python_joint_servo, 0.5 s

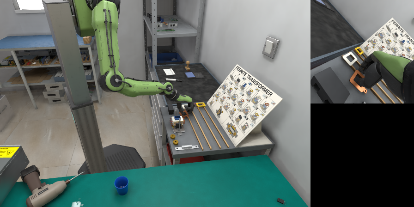R joints -18 26 92 -31 25, 403 -362 869, 14 -16 -98, 98 -15 16, 22, tips 15 29 124, 24 65 126, 6 66 125, -10 40 66. Torso joints 904. Base. Camera -209 -1067 1519, 42 73 -54, 86 -50 -1
arm.servo_j([-0.306, 0.460, 1.599, -0.543, 0.431])
arm.gripper.move(0.022)
arm.move_thumb(0.015, 0.029, 0.124)
arm.move_index(0.024, 0.065, 0.126)
arm.move_middle(0.006, 0.066, 0.125)
arm.move_ring(-0.010, 0.040, 0.066)
torso.move(0.904)
base.move(0.000, 0.000, 0.000)

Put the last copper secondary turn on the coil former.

arm.servo_j([-0.304, 0.463, 1.595, -0.546, 0.474])
arm.move_thumb(0.015, 0.028, 0.124)
arm.move_index(0.023, 0.066, 0.125)
arm.move_ring(-0.010, 0.040, 0.067)
